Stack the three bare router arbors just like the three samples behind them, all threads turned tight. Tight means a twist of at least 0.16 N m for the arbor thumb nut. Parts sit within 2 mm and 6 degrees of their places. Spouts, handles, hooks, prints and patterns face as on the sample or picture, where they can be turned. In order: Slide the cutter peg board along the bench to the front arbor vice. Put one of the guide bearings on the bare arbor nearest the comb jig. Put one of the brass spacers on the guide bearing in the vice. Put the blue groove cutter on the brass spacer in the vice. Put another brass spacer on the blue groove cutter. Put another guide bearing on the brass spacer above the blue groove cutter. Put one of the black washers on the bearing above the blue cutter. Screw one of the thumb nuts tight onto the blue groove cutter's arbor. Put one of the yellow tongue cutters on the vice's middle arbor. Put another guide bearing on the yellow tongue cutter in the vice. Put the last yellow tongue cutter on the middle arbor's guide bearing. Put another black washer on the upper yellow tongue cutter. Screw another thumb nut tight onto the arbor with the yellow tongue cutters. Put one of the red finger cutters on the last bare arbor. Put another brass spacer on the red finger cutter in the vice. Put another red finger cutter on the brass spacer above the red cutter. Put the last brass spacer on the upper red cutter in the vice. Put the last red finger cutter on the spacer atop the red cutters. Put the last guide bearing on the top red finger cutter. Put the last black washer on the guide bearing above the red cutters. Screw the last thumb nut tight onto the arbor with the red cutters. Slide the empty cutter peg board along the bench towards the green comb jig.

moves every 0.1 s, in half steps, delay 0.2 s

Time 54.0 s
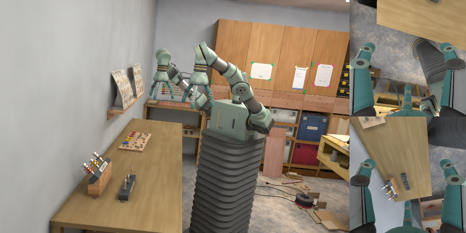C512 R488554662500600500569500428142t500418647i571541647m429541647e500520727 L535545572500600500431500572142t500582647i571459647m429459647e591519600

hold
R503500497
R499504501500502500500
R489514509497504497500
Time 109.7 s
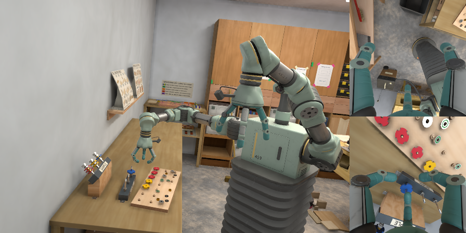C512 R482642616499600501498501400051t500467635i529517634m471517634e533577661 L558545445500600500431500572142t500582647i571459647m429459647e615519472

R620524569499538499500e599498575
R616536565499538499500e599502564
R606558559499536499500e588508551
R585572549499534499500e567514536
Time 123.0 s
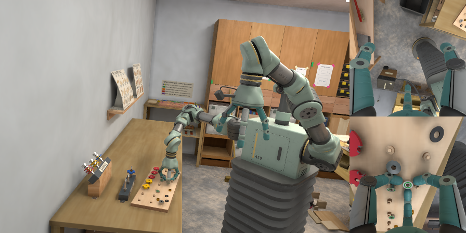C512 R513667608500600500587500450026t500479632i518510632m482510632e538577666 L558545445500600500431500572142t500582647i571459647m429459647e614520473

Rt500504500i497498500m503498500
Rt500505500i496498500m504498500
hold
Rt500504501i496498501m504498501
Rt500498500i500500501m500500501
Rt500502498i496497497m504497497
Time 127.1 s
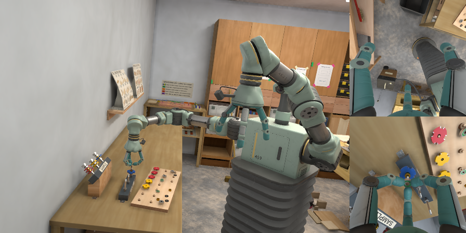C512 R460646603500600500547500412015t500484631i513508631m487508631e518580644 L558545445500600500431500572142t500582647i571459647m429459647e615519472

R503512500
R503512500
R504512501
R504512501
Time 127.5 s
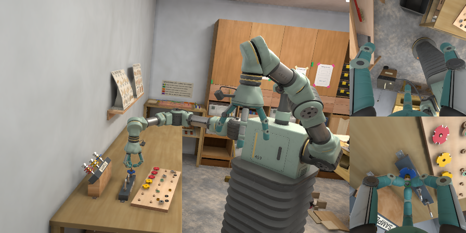C512 R460648603500600500547500412015t500484631i513508631m487508631e518581644 L558545445500600500431500572142t500582647i571459647m429459647e615519472

R504512501
R503510500
R503510500
R503506500
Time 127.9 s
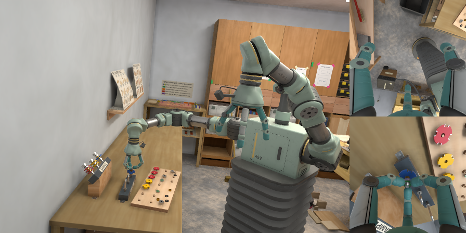C512 R460651603500600500547500412015t500484631i513508631m487508631e518581644 L558545445500600500431500572142t500582647i571459647m429459647e615519472

hold
hold
hold
Rm509492492
hold
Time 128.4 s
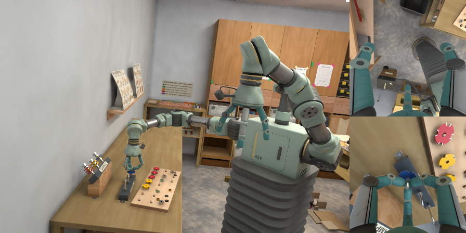C512 R460652603500600500547500412015t500484631i513507631m487508631e518581643 L558545445500600500431500572142t500582647i571459647m429459647e615519472

Rt500506496i493494495m507494494
Rt500502499i498498499m503498499
Rt500499500i501500500m500501500
Rt500498500i502501500m498501500
Rt500496500i503502500m497502500
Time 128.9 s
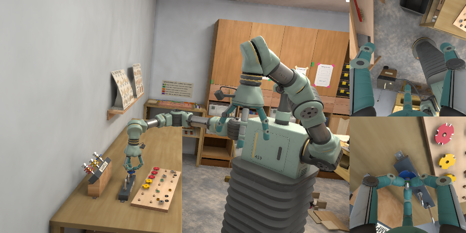C512 R460652603500600500547500412015t500484631i513507631m487507631e518581643 L558545445500600500431500572142t500582647i571459647m429459647e615519472

Rt500496500i504503500m496502500
Rt500497500
Rt500498501i503502501m497502501
R503492500
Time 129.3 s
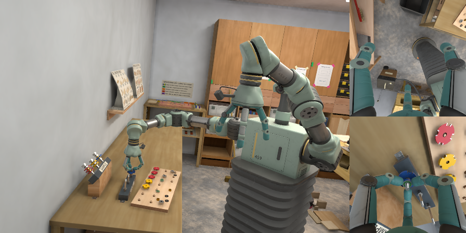C512 R460652603500600500547500412023t500480631i517510631m484509631e518582643 L558545445500600500431500572142t500582647i571459647m429459647e615519472

R503474500t500499501m498501501
R504454501i501501501
R516442506500494500500
R532442512500486500500
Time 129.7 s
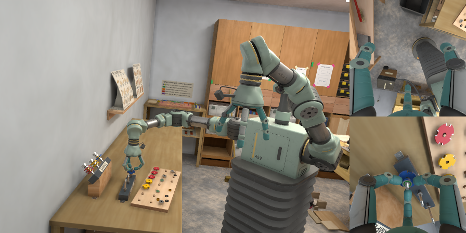C512 R460651603500600500547500412027t500478632i518511632m482511632e518581644 L558545445500600500431500572142t500582647i571459647m429459647e615519472

R565456526500474500500
R593470540500466500500
R618484551500460500500
R631492557501456499500
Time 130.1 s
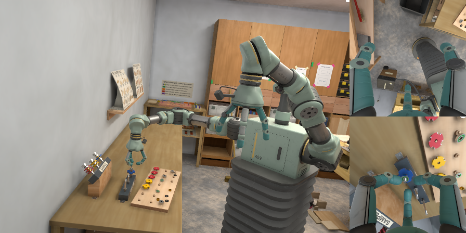C512 R467643606500600500556500417028t500478632i519511632m481511632e523578651 L558545445500600500431500572142t500582647i571459647m429459647e615519472

R635498558501454499500
R638500558501454499500e593486582
R637506557499454499500e597488578
R637512557499454499500e601488573
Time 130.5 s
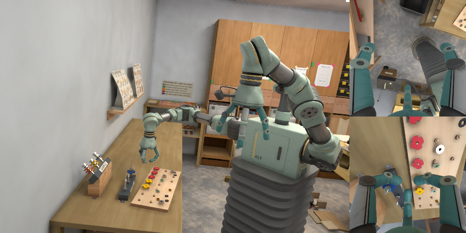C512 R487642615499600501574501433028t500478632i519511632m481511632e537575665 L558545445500600500431500572142t500582647i571459647m429459647e615519472

R634522557499454499500e603486565
R632532556500454500500e603484556
R622550552500454500500e591486546
R608564545501456499500e574490534
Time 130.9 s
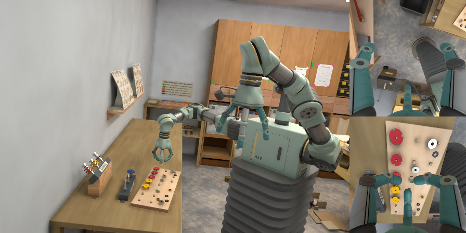C512 R505645622499600500587501451028t500478632i519511632m481511632e554573676 L558545445500600500431500572142t500582647i571459647m429459647e614520472

R577570531500464497500
R548566518499474499500
R525546508499484499500
hold
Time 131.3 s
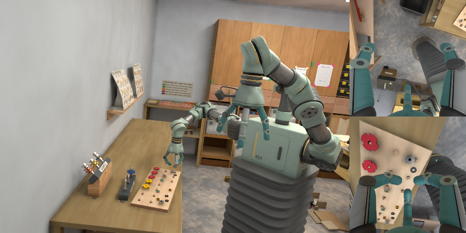C512 R522656629500600500596500473028t500478632i519511632m481511632e563572680 L559545445500600500431500572142t500582647i571459647m429459647e614520472

hold
hold
hold
hold
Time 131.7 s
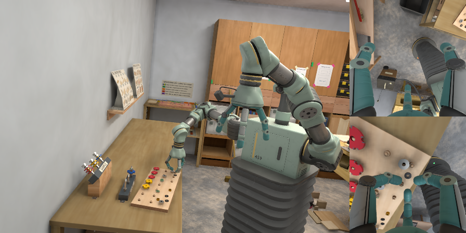C512 R523659629500600500597500476028t500478632i519511632m481511632e564572680 L558545445500600500431500572142t500582647i571459647m429459647e614520472

R501512501
R501526501
R501536501
R501538501
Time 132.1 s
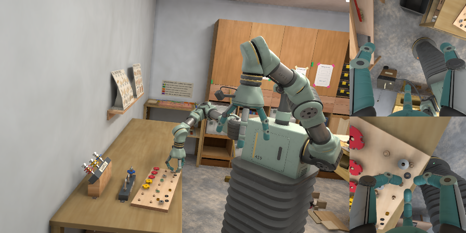C512 R523660630500600500597500476028t500478632i519511632m481511632e563573680 L558545445500600500431500572142t500582647i571459647m429459647e614520472

R503530500
R503522500
hold
hold
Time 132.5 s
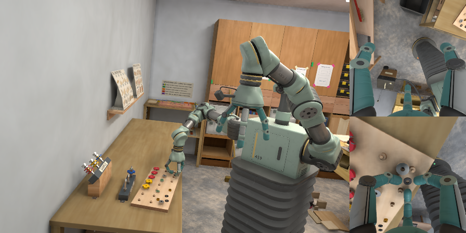C512 R523666630500600500597500476028t500478632i519511632m481511632e561574679 L558545445500600500431500572142t500582647i571459647m429459647e614520472

hold
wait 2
Rt500505500i496497500m504498500
hold
hold
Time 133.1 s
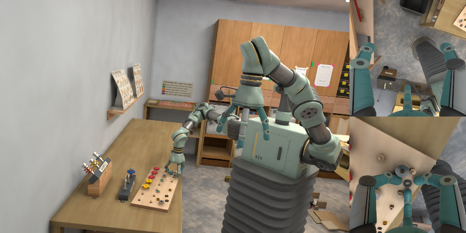C512 R523667630500600500597500476028t500478632i519511632m481511632e560574679 L558545445500600500431500572142t500582647i571459647m429459647e614520473

Rt500503501i496498501m504498501
Rt500503501i496498501m504498501
hold
Rt500504500i496498500m504497500
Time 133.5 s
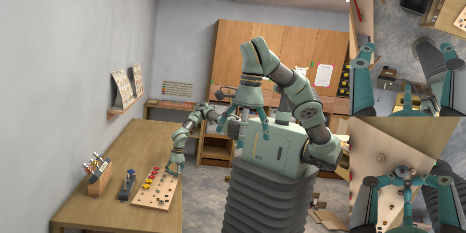C512 R523667630500600500597500476017t500484632i514508632m486508632e560574679 L558545445500600500431500572142t500582647i571459647m429459647e614520473

Rt500500499i499499499m501499499
Rt500502498i496498497m504498497
hold
R503494500
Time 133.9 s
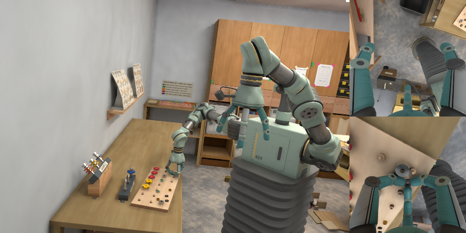C512 R523667630500600500597500476013t500485632i513507632m488507632e561574679 L558545445500600500431500572142t500582647i571459647m429459647e614520473

R503484500
R503462500500504500500e512496505
R499430499500510500500e520490507
R484406491501520501500e512488505
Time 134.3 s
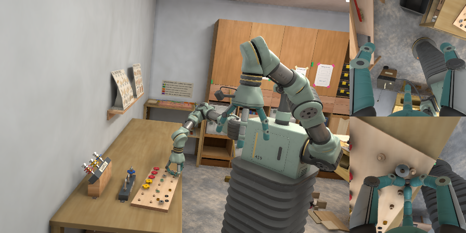C512 R523665630500600500597500476013t500485632i512507632m488507632e561574679 L558545445500600500431500572142t500582647i571459647m429459647e614520472

R461394481501530501500e488490495
R434400469500538500500e456498480
R407414457500544500500e424506465
R388434449500544500500
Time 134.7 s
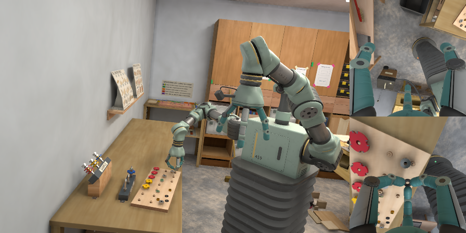C512 R519653628500600501594500466013t500485632i512507632m488507632e562572680 L559545445500600500431500572142t500582647i571459647m429459647e614520472

R376452444500546500500
R372468440500546500500
R370480438499546501500
R369486440499546501500i497497498
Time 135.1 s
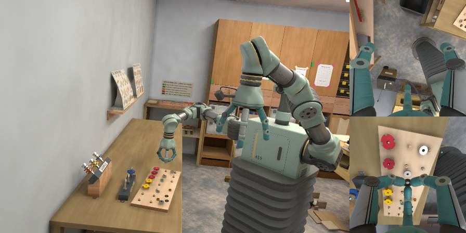C512 R499642620500600500581500442013t500485632i512507632m488507632e546574672 L558545445500600500431500572142t500582647i571459647m429459647e614520473

R369492440500546503500
R369496440501546501500
R370498441501546501500
R386504447500540500500
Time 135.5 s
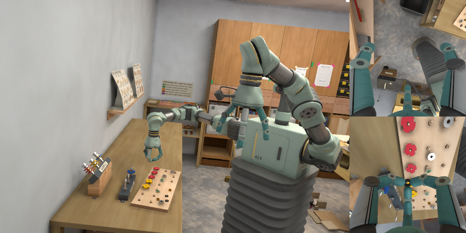C512 R481641612500600500567500426013t500485632i512507632m488507632e530577659 L558545445500600500431500572142t500582647i571459647m429459647e614520473

R413512460500532503500
R444514472500520503500
R472510486
hold
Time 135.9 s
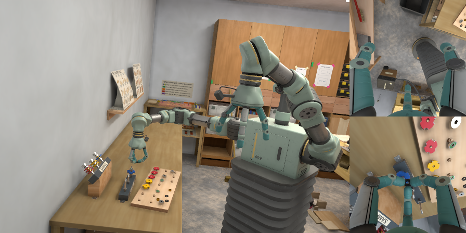C512 R463643604501600500550500413013t500485632i512507632m488507632e519580646 L558545445500600500431500572142t500582647i571459647m429459647e614520473

hold
R503498500t500503498i497496498m502498499
hold
hold
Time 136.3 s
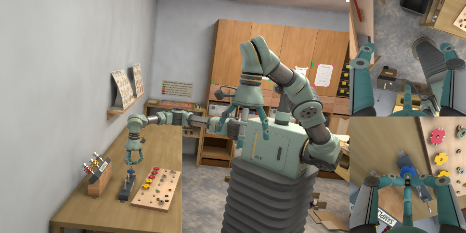C512 R460644603500600500547500412013t500485632i512507632m488507632e518580644 L558545445500600500431500572142t500582647i571459647m429459647e614520473

R503498500
R503502500
R503506500
R503510500
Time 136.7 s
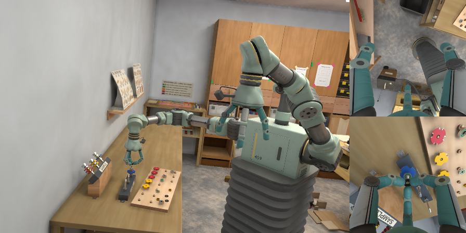C512 R460644603500600500547500412013t500485632i513506632m488507632e518581644 L558545445500600500431500572142t500582647i571459647m429459647e614520473

R504512498i496499498m503498498
R504512498
R504512498
R503510500
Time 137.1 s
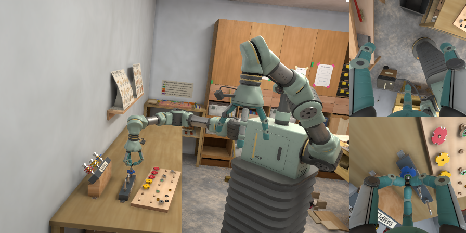C512 R460646603500600500547500412013t500485632i513506632m488507632e518581644 L558545445500600500431500572142t500582647i571459647m429459647e614520473

R503510500e494498492
R503510500
R503510500
R503510500
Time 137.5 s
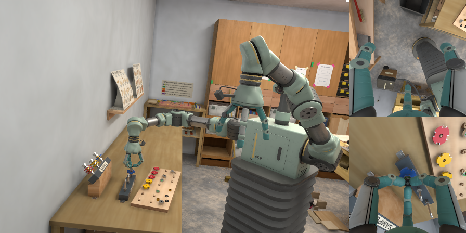C512 R460648603500600500547500412013t500485632i513506632m488507633e518581644 L558545445500600500431500572142t500582647i571459647m429459647e615519473

R503508500
hold
hold
R504500501
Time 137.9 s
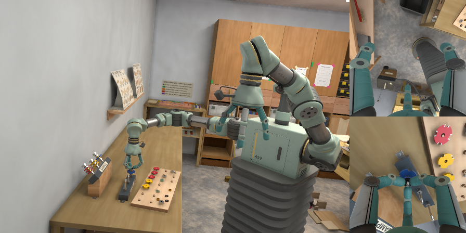C512 R460650603500600500547500412013t500485632i513506632m488507633e518581643 L558545445500600500431500572142t500582647i571459647m429459647e615519472

hold
hold
Rt500502499i495499498
R503498500
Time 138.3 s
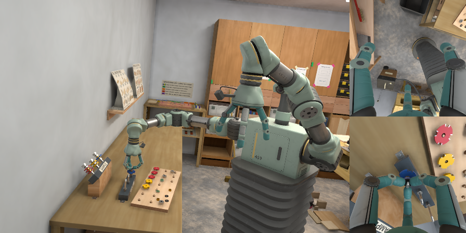C512 R460650603500600500547500412013t500485632i513506632m488507632e518581643 L558545445500600500431500572142t500582647i571459647m429459647e615519472

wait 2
Ri496499498m503498498
Rt500501499i499500499m501499499
Rt500499500i501500500m499500500
Rt500498500i502501500m498501500
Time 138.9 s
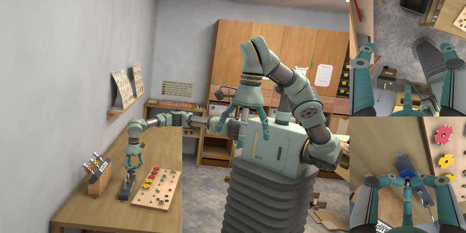C512 R460651603500600500547500412013t500485632i513506632m487507632e518581643 L558545445500600500431500572142t500582647i571459647m429459647e615519473

Rt500496500i503502500m497502500
Rt500495500i504503500m496503500
Rt500494500i506504500m494504500
hold
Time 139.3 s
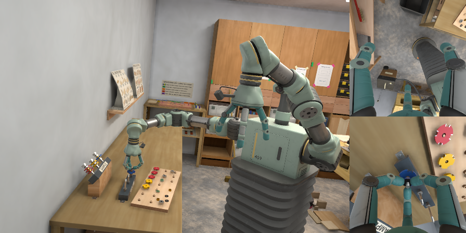C512 R460651603500600500547500412021t500481632i516508632m484509632e518581643 L558545445500600500431500572142t500582647i571459647m429459647e615519473

Ri504503500
hold
R503494500
R503478500
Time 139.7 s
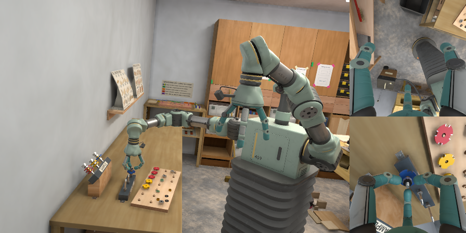C512 R460651603500600500547500412030t500477632i520511632m480511632e518581643 L558545445500600500431500572142t500582647i571459647m429459647e615519472

R506460502500498500500
R522448506500488500500
R540448512500476500500
R565460520500462500500
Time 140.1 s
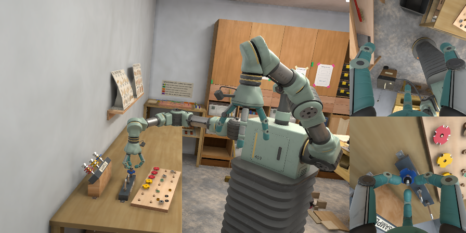C512 R461646603500600500550500413030t500477632i520512632m480511632e519580644 L558545445500600500431500572142t500582647i571459647m429459647e615519472

R582474528500454500500
R594488533500450500500
R598494534499450499500
R601498534499450499500
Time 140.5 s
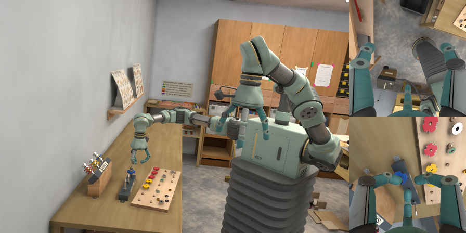C512 R471642607499600500566501425030t500477632i520512632m480511632e525578653 L558545445500600500431500572142t500582647i571459647m429459647e615519472

R600500532501450499500
R600504532501448499500
R600510532501448499500
R598520531499450499500e558492549
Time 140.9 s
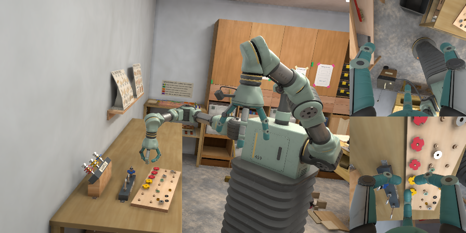C512 R486642612499600500584501446030t500477632i520512632m480511632e535576663 L558545445500600500431500572142t500582647i571459647m429459647e615519472

R594532530499450499500e555496543
R581548526499450499500
R568564523500450500500
R549570517500456500500
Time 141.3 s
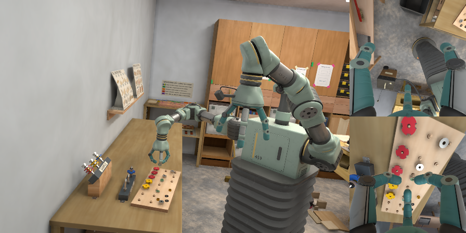C512 R501647616500600500596500471030t500477632i520512632m480511632e544575670 L558545445500600500431500572142t500582647i571459647m429459647e614520473

R532568509500466500500
R519548503500478500500
R510526501500488500500
hold
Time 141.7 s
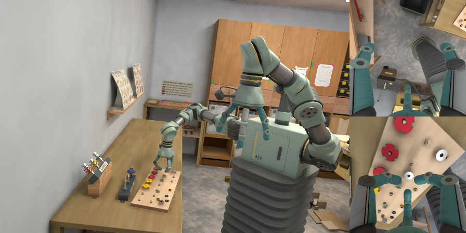C512 R507659618500600500600500492030t500477632i520512632m480511632e546574672 L558545445500600500431500572142t500582647i571459647m429459647e614520472

hold
hold
R501510501
R501524501
